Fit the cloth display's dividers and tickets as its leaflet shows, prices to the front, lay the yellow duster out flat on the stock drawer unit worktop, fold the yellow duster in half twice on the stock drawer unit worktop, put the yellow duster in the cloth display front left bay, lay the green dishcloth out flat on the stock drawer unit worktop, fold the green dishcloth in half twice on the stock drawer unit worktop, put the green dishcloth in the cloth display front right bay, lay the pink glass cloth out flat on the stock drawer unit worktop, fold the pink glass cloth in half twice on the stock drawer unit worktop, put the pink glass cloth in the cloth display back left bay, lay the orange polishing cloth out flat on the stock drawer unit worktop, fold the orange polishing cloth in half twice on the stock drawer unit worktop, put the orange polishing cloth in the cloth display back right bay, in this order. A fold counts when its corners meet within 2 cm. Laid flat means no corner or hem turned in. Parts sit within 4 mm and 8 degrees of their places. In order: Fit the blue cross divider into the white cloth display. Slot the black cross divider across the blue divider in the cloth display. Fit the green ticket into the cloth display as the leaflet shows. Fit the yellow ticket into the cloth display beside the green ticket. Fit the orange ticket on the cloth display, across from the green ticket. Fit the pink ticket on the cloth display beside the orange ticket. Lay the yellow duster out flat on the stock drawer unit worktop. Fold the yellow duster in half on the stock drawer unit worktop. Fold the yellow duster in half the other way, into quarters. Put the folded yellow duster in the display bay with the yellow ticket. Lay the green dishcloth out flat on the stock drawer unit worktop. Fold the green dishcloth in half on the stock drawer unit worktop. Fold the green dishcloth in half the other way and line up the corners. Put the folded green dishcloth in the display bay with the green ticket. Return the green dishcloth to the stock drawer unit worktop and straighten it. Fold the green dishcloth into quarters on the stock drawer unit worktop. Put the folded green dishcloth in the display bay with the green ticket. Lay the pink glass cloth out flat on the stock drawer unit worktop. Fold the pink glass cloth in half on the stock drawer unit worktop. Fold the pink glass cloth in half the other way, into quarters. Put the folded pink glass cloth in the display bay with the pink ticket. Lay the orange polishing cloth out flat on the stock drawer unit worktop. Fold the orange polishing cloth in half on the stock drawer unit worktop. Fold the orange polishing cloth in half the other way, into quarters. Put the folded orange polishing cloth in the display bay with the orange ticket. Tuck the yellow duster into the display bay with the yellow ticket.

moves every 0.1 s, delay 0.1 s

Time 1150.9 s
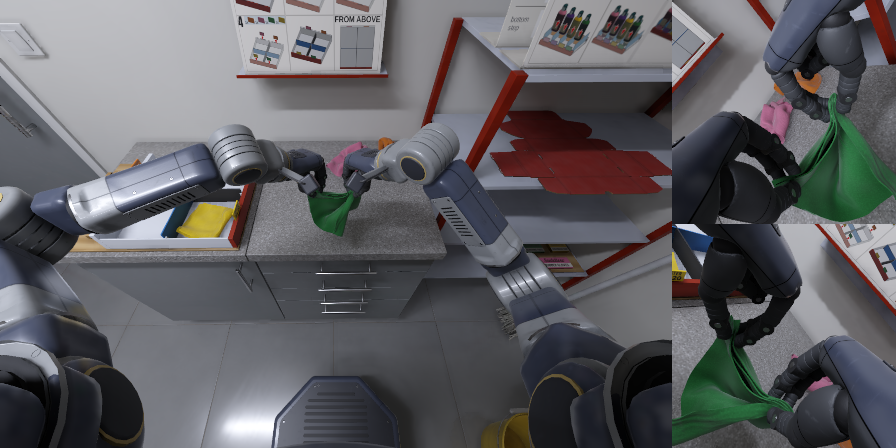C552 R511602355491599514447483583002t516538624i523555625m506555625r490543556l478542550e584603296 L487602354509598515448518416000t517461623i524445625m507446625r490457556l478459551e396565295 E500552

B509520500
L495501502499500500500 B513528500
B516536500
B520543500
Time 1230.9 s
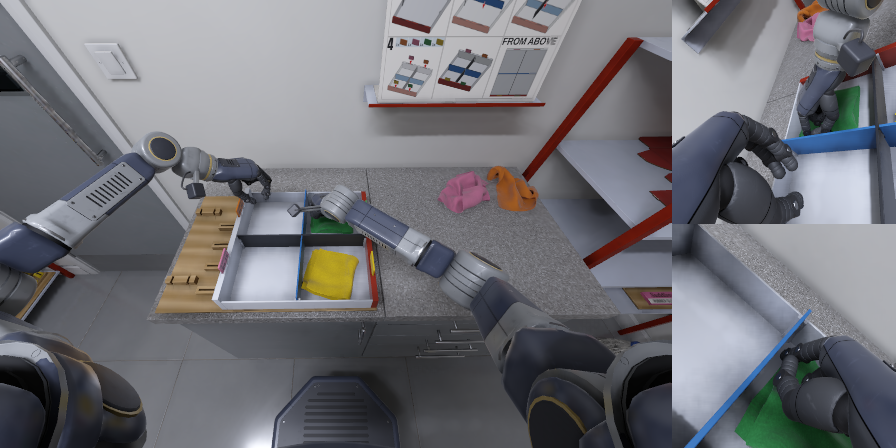C552 R486653372488599502475495597000t533578594i528606624m505540564r491538558l478538554e564607300 L448618364514598510417517447019t515470624i524436625m506436625r490460566l479461560e384574278 E500552

hold
hold
hold
R501497499
R501495499
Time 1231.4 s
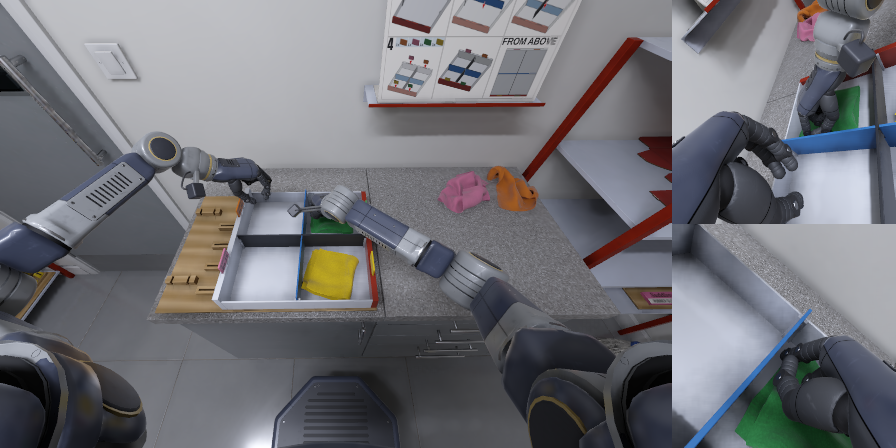C552 R486653372488599502475495597000t533578594i528606624m505540564r491538558l478538554e564607300 L448618364514598510417517447019t515470624i524436625m506436625r490460566l479461560e384574278 E500552

R502495500500501500500
R504498499
R503501499
R502503499
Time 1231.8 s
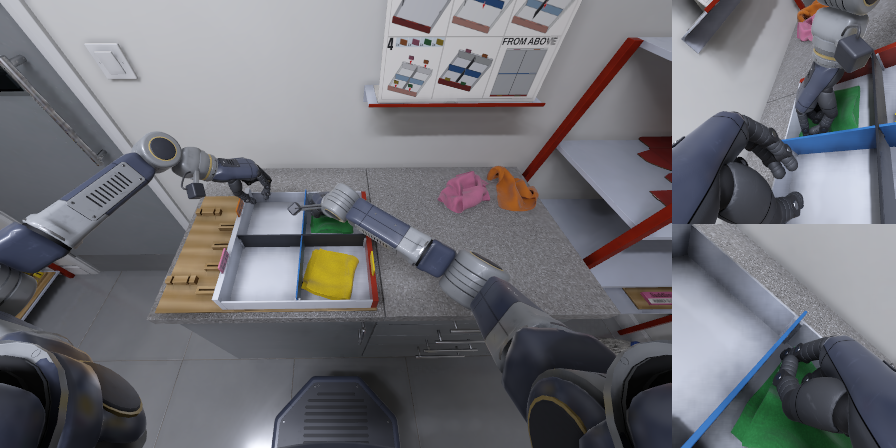C552 R487652372488599502476495597000t533578594i528606624m505540564r491538558l478538554e564607300 L448618364514598510417517447019t515470624i524436625m506436625r490460566l479461560e384574278 E500552

R501503499
hold
Ri501504497
Ri501504497
Ri501505496
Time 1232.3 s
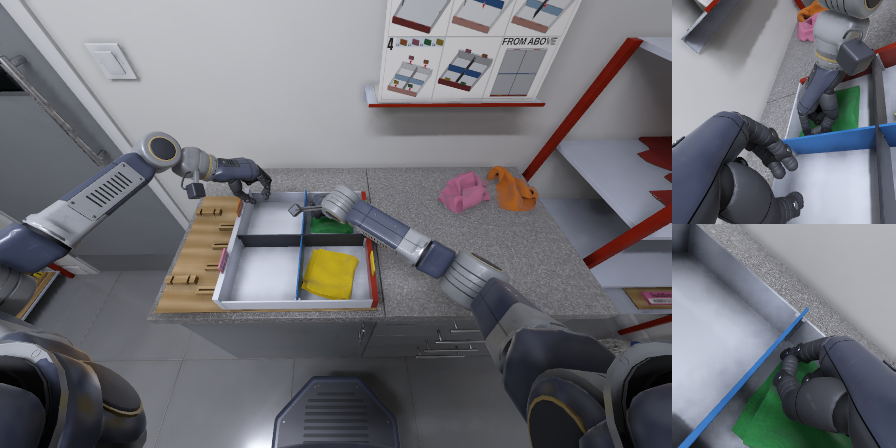C552 R487653372488599502476495597000t533578594i528607624m505540564r491538558l478538554e564607300 L448618364514598510417517447019t515470624i524436625m506436625r490460566l479461560e384574278 E500552

Ri501505495
Ri501503497
Ri500501500
Ri500499501
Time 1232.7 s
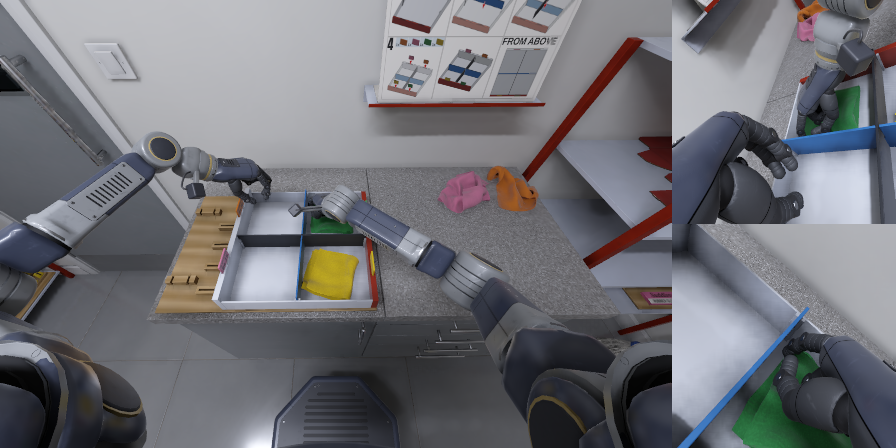C552 R487653372488599502476495597000t533578594i529611620m505540564r491538558l478538554e564607300 L448618364514598510417517447019t515470624i524436625m506436625r490460566l479461560e384574278 E500552

R501500499
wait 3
R501500499
hold
R501500499
